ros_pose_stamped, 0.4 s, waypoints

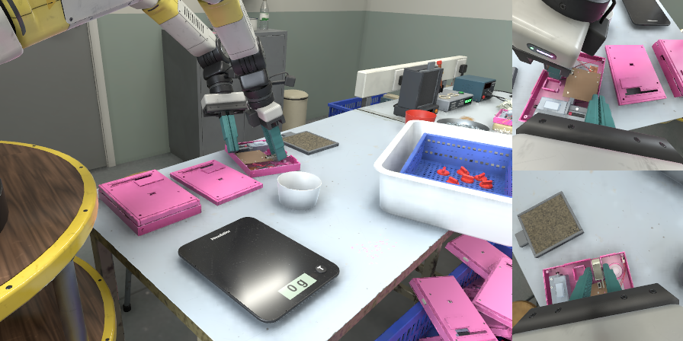R 786 84 28, 33 -10 -94, -27 -96 1, 26. L 704 169 33, -16 -55 -82, -96 27 0, 2. Camera 136 -617 410, 58 70 -41, 78 -63 3
right_pose: {position: {x: 0.7856, y: 0.0839, z: 0.0284}, orientation: {x: 0.976, y: -0.133, z: 0.172, w: 0.026}}
right_gripper: {position: 0.0258}
left_pose: {position: {x: 0.7040, y: 0.1692, z: 0.0325}, orientation: {x: 0.575, y: -0.761, z: 0.182, w: 0.241}}
left_gripper: {position: 0.0019}

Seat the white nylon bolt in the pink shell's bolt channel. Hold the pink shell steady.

right_pose: {position: {x: 0.7848, y: 0.0833, z: 0.0368}, orientation: {x: 0.975, y: -0.136, z: 0.174, w: 0.024}}
right_gripper: {position: 0.0309}
left_pose: {position: {x: 0.7044, y: 0.1699, z: 0.0323}, orientation: {x: 0.573, y: -0.763, z: 0.182, w: 0.238}}
left_gripper: {position: 0.0169}
